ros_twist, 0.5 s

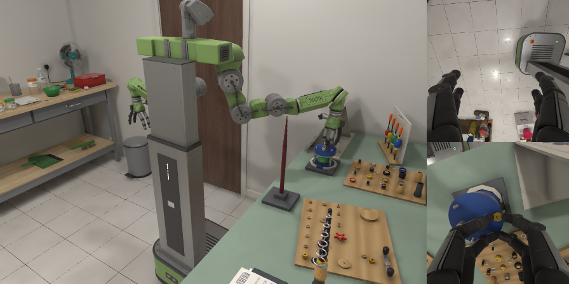R 444 -579 129, 0 0 -100, 99 -16 0, 12, tips 18 -14 146, 18 14 146, -18 6 143, -18 -6 144. L 37 471 124, 0 0 -100, 0 -100 0, 126, tips 18 74 147, 18 -74 147, -18 -74 147, -18 74 147. Base. Camera -1079 -1060 820, 70 59 -41, 63 -77 -3

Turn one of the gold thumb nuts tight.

right_twist: {linear: {x: -0.008, y: 0.002, z: -0.001}, angular: {x: 0.00, y: 0.00, z: -0.46}}
right_gripper: {position: 0.019}
right_thumb: {thumb_x: 0.000, thumb_y: -0.022, thumb_z: 0.006}
right_index: {index_x: 0.000, index_y: 0.033, index_z: 0.011}
right_middle: {middle_x: 0.000, middle_y: 0.016, middle_z: 0.004}
right_ring: {ring_x: 0.000, ring_y: -0.017, ring_z: 0.005}
left_twist: {linear: {x: 0.000, y: 0.000, z: 0.000}, angular: {x: 0.00, y: 0.00, z: 0.00}}
left_gripper: {position: 0.126}
left_thumb: {thumb_x: 0.000, thumb_y: 0.000, thumb_z: 0.000}
left_index: {index_x: 0.000, index_y: 0.000, index_z: 0.000}
left_middle: {middle_x: 0.000, middle_y: 0.000, middle_z: 0.000}
left_ring: {ring_x: 0.000, ring_y: 0.000, ring_z: 0.000}
cmd_vel: {linear: {x: 0.000, y: 0.000}, angular: {z: 0.000}}
